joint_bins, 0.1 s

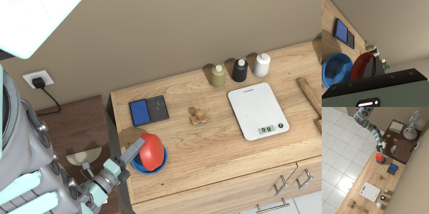R joints -105 -12 -12 23 -122 -22 -141, 267 226 162, 78 62 -12, 13 3 99, 6. Torso joints 428. Base. Camera 342 -214 1156, 2 49 -87, 97 -22 -11

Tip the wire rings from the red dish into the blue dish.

129 128 128 129 131 128 133 1 128 128 128 128
